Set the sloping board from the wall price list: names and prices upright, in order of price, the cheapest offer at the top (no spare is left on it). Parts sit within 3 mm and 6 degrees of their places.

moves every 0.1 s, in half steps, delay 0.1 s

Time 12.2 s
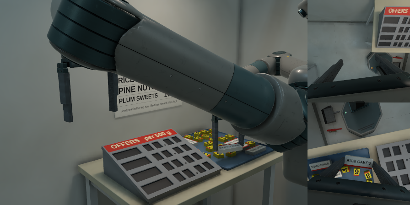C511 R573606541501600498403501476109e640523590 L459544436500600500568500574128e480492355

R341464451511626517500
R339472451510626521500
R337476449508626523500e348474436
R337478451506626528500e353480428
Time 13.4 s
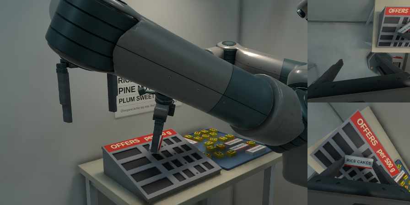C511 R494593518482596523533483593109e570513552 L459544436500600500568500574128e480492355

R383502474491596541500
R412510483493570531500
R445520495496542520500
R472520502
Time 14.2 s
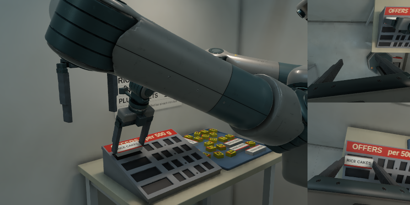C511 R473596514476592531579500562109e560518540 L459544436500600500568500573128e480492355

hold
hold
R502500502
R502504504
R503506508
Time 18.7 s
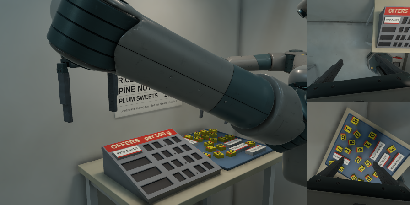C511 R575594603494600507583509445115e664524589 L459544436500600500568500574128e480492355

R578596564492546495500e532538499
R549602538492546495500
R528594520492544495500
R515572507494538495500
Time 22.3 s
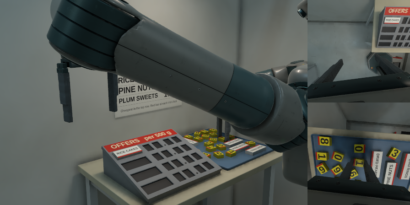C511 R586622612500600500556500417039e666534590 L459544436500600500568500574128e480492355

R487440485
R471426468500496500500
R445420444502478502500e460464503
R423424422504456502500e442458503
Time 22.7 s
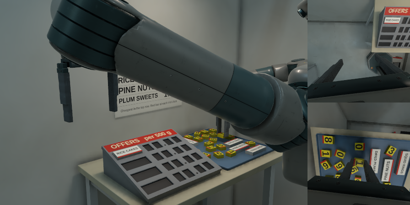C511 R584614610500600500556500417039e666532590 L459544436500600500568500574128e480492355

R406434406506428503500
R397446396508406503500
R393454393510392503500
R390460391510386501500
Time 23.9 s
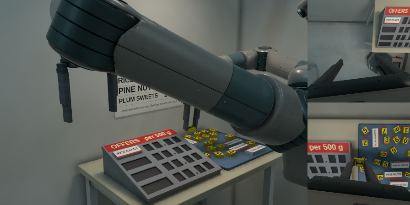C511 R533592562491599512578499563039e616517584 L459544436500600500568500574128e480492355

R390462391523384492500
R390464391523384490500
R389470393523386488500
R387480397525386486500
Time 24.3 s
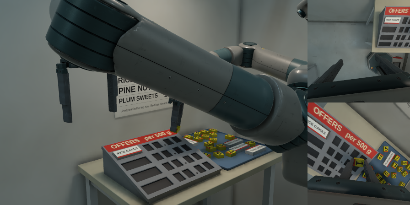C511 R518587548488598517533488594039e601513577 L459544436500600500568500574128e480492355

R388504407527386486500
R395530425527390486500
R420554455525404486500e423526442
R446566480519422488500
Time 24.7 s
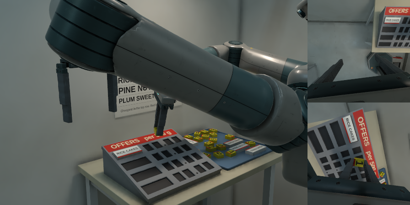C511 R500587533484596521473475593039e582512564 L459544436500600500568500574128e480492355

R470560501513450493500
R487546507
R495528506
R498512504500496502500
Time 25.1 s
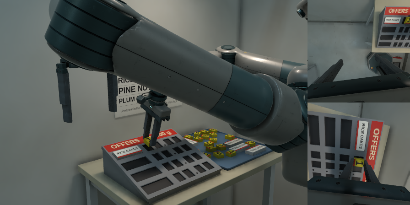C511 R493596531482595524442470576039e576516560 L459544436500600500568500573128e480492355

hold
hold
hold
R504498500
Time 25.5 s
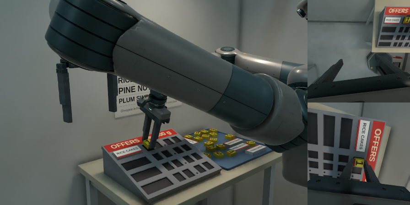C511 R492598531481595524441469575039e576518560 L459544436500600500568500574128e480492355

hold
hold
R504498500
hold
R504498500
hold
R504498500
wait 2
R506488499
R510474495
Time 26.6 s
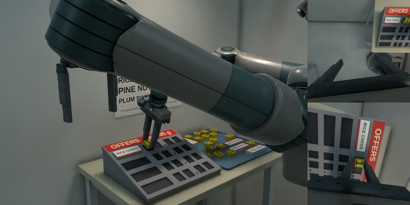C511 R492598531481595524441470575039e576518560 L459544436500600500568500574128e480492355

R513462493489494511500
R513460491470486531500
R507474491454478548500
R498500494443474559500
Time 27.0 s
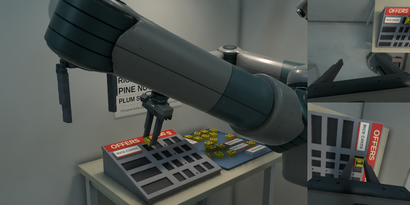C511 R493593530472595516441470575039e586518568 L458544436500600500568500573128e480492355

R492516499450478552500
R490526503467486537500
R492522503
hold
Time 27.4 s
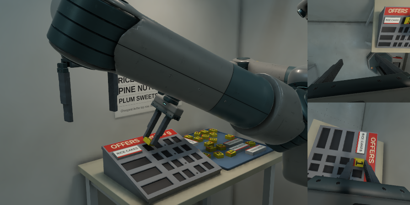C511 R493595530450586491440473575039e599530579 L459544436500600500568500573128e480492355

hold
R502500500
hold
hold
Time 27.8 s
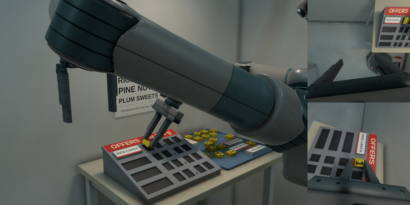C511 R492597530447584488440473575039e601534580 L459544436500600500568500574128e480492355

hold
R502500500
R502502502
R502506504
R502508504
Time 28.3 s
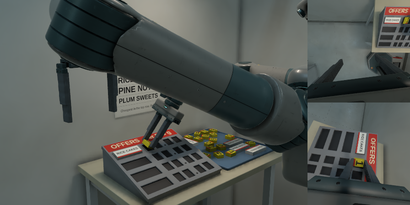C511 R492597530447584488440473575039e601534580 L459544436500600500568500574128e480492355

R502512504
R500512504
R500512504
R500508502
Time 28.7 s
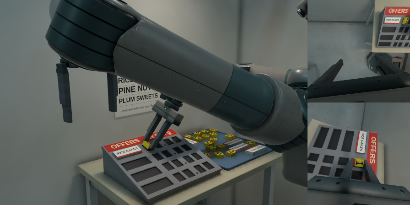C511 R491599531447584488440473575039e601535580 L459544436500600500568500574128e480492355

hold
hold
R502500502500500500500
hold
hold
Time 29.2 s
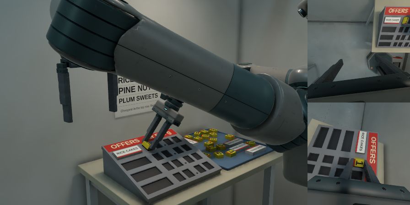C511 R491599531447584488440472575039e602536580 L459544436500600500568500574128e480492355

hold
hold
R502498500
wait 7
R502498500500500500510
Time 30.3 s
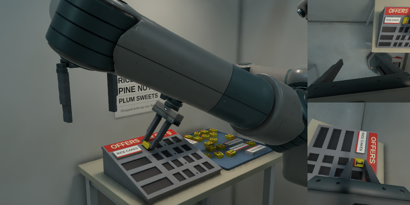C511 R491599531447584488440473575039e601535580 L459544436500600500568500574128e480492355

R502498500500500500508
hold
R504498500
R504496500
R506486498
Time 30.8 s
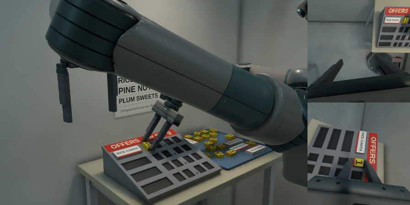C511 R491599531447584488440473575047e601535580 L459544436500600500568500574128e480492355

R509472493
R517448489496508494500
R527426492491518491500
R550412516485530483500
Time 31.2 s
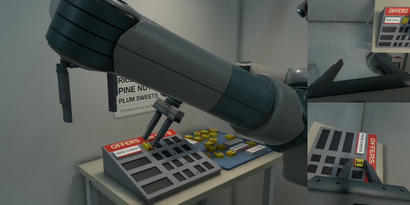C511 R493593530448585489442475578047e602532580 L459544436500600500568500574128e480492355

R574416548480540480500
R592442587478546476500e575458528
R602476614478550474500e589478533
R601506632480554474500e593492532
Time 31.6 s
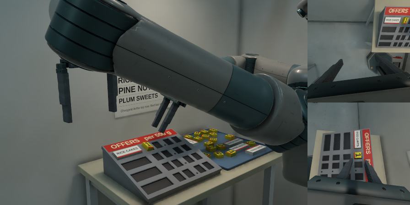C511 R505583540456589490459490591047e612524584 L459544436500600500568500574128e480492355

R600526638480554474500
R598536640482556473500
R598540642484556473500
R598542642486556475500
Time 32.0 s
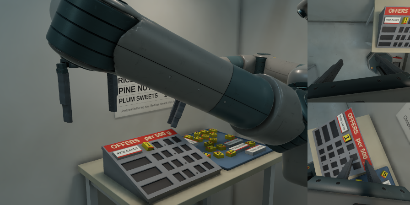C511 R520588561466594492488504599047e626526588 L459544436500600500568500574128e480492355

R600542642488556475500e567512514
R600542642490556475500e559510511
R598542642492558475500e551510508
R598546642494558474500e541510505
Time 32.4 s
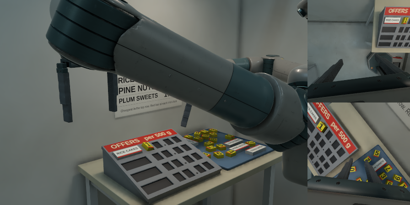C511 R535594584477597494519510598047e636528590 L459544436500600500568500574128e480492355

R596550638496558476500
R589558629496558476500
R580568614498560478500
R561576585500560478500
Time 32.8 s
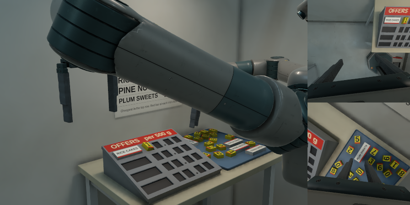C511 R548602602487599496546510588047e641529590 L459544436500600500568500574128e480493355

R543578557502558478500
R525566530502552482500
R513550513505542486500
R508530505503528492500
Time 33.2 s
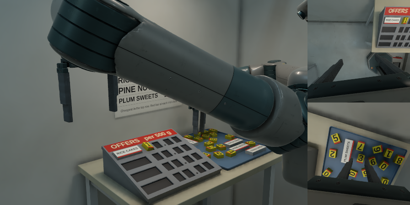C511 R554615611498600499573502568047e638534591 L459544436500600500568500574128e480493355

hold
hold
hold
hold
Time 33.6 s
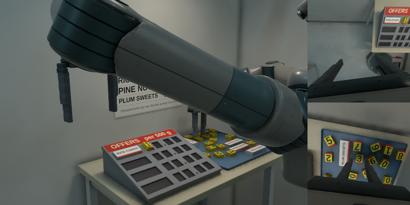C511 R555616612500600500577500563047e637535590 L459544436500600500568500574128e480493355

hold
hold
hold
R500498498
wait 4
R502502502500502500491
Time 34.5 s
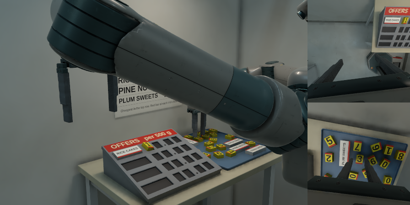C511 R555616612500600500577500564047e637535590 L459544436500600500568500574128e480493355

R502506504
R502514504
R502518502
R502522502
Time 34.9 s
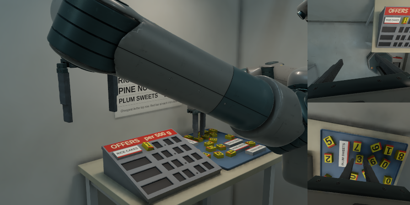C511 R555618612500600500578500563038e636536590 L459544436500600500568500574128e480493355

R502524500
R502518500
hold
hold
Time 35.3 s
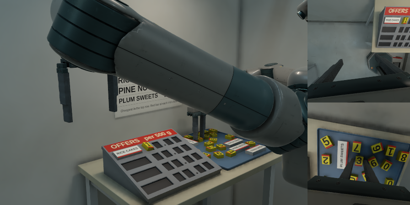C511 R555621612500600500578500563038e636537590 L459544436500600500568500574128e480493355

hold
hold
R502498498500500500486
hold
hold
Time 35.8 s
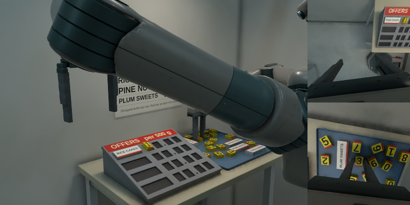C511 R555622612500600500578500563029e636538590 L459544436500600500568500574128e480493355

hold
R502496500
R502482500500500500494
R502462500
R500436496502500502500
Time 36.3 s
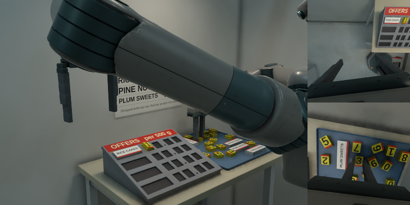C511 R555621612500600500578500563029e636537590 L459544436500600500568500574128e480493355

R495412490504500502500
R481392469506500503500
R467382445506502505500
R451392416509502507500
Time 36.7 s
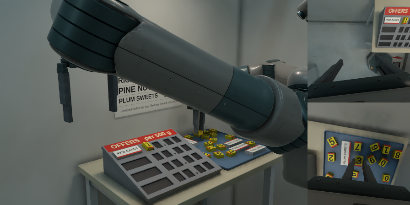C511 R553608610498600502578500563029e637530590 L459544436500600500568500574128e480493355

R439408395509500507500e463448489
R429432377509500507500e449456486
R425448370509500507500e436462483
R422460364509500507500e422466478
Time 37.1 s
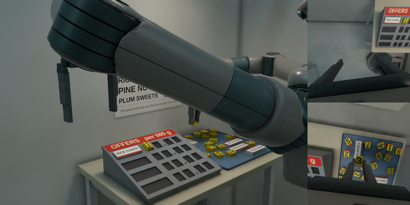C511 R543594594495600507578500562029e631522588 L459544436500600500568500574128e480493355

R420466362509500509500e416468475
R420468362509500509500
R420470362509500509500
R420470362509500509500
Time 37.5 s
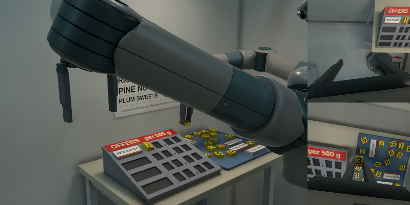C511 R530589573490599513578499562029e618517584 L459544436500600500568500574128e480493355

R420472362509500509500
R418478362509500509500
R418486364509500509500e384476433
R417508376509500509500
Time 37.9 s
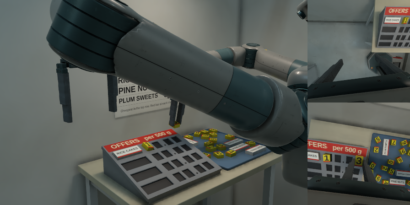C511 R517585552486597518578500562029e601513576 L459544436500600500568500574128e480493355

R421532396509500509500
R436556433507500507500
R455568468506500505500
R473564494
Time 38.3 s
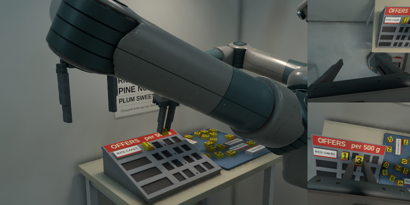C511 R505590537483596523579500562029e587515568 L459544436500600500568500574128e480493355

R486550505502500504500
R494530504
hold
hold
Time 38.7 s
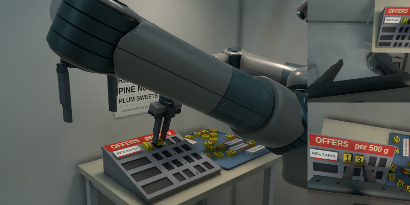C511 R502598537481595524579500562029e585519568 L459544436500600500568500573128e480493355

hold
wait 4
R504498502
hold
hold
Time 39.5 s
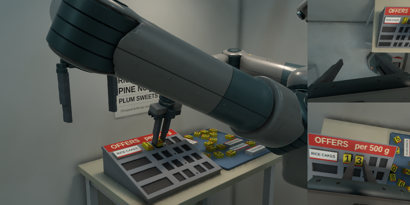C511 R502598537481595524579500562029e585519568 L459544436500600500568500574128e480493355

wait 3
R502502502
R502506504502500502500
R500510504
R500512504
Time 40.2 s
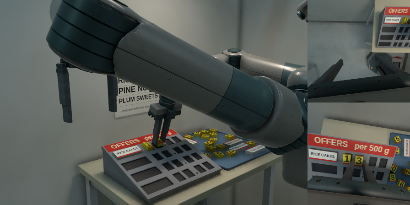C511 R502599538481595524579500562029e585520568 L459544436500600500568500574128e480493355

R500514504
R500512504
hold
hold
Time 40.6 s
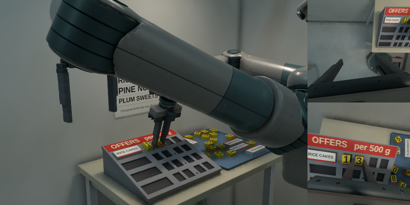C511 R502601538481595525579500562029e585521568 L459544436500600500568500574128e480493355

hold
R502500500500500500510
R502500500500500500507
R502500500
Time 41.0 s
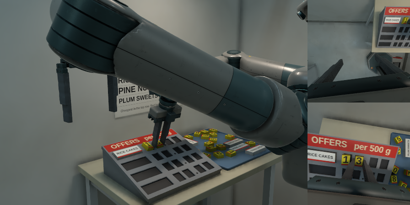C511 R502601538481595525579500562039e585521568 L459544436500600500568500574128e480493355

hold
R504494500
R508482497
R518466496
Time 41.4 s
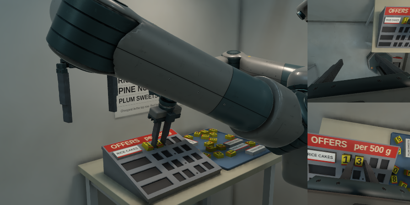C511 R502601538481595525579500562036e585521568 L459544436500600500568500574128e480493355

R540454503498498498500
R567450510496496496500e551466528
R595458526493494493500
R613468537491494489500
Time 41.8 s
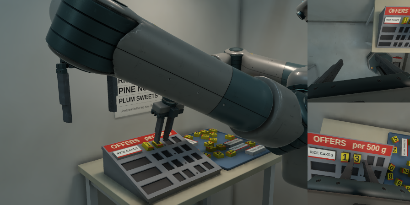C511 R508595539481595524578500563036e592516572 L459544436500600500568500574128e480493355

R624480546489492487500
R627488550487492487500
R629498551487490487500
R629508549487490487500e618512548
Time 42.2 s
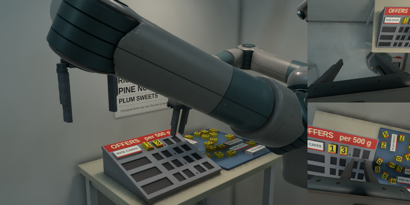C511 R526592546486597517575499566036e609516581 L459544436500600500568500573128e480493355

R625524550487490487500
R616544546487492487500
R600572540487492487500
R581592529489492487500
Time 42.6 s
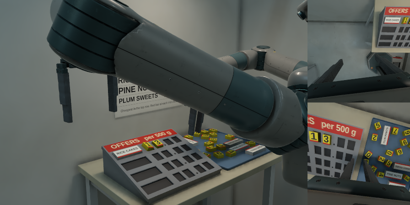C511 R545596553491599510572499570036e627520587 L459544436500600500568500574128e480493355

R554598518489490487500
R531592505489490489500
R516574501489492491500e492542503
R508554497491494493500
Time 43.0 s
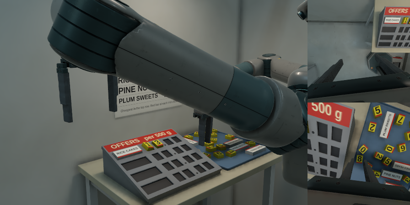C511 R553611556498600503568499573036e631529589 L459544436500600500568500574128e480493355

R504530498
hold
hold
hold
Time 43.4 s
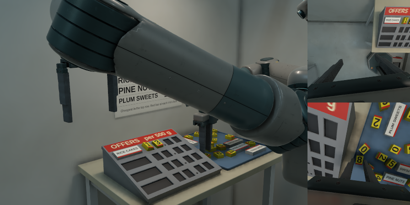C511 R553616556500600500566500575036e630531589 L459544436500600500568500574128e480492355

hold
R502502504500500500504
R502508506500502500500
R502514506
R504520504
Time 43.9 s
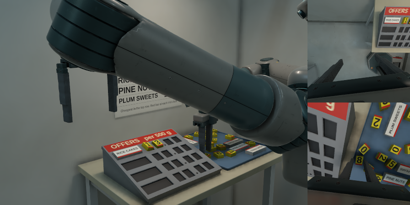C511 R553617556500600500567500575040e630532589 L459544436500600500568500574128e480492355

R504524502
R502524500
R502518500
hold
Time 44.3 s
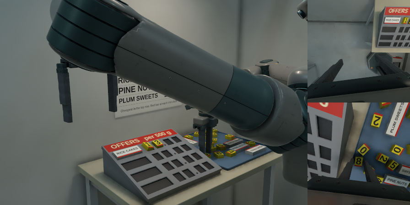C511 R554620557500600500567500574040e630533589 L459544436500600500568500574128e480492355

hold
hold
hold
R502498500500500500484
hold
